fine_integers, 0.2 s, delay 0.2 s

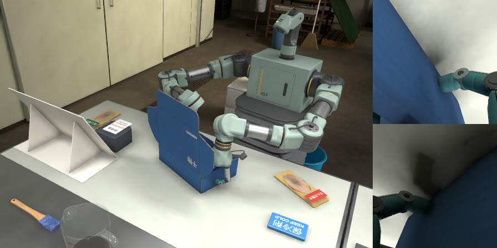R 533 -223 7, 40 -7 -91, 14 99 -1, 10, tips 0 -15 132, -5 6 130, -16 6 129. L 592 23 19, 13 -3 -99, 20 98 0, 9, tips 0 12 130, 8 -9 127, -8 -9 127. Base. Camera 1427 499 803, -70 -52 -49, -61 79 4
53307,-22329,663,1911,27183,-549,1045,0,-1502,13181,-481,570,12973,-1606,615,12882,59168,2326,1920,3088,29881,-209,855,0,1225,13033,818,-927,12706,-773,-946,12701,0,0,0

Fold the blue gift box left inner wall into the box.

53729,-22264,4428,3286,28238,-462,2046,0,-2361,13309,480,889,13049,-2215,1009,13022,59317,2027,1651,3108,29905,-236,0,0,-17,12234,146,-112,12098,-261,-146,12132,-10,-8,-5
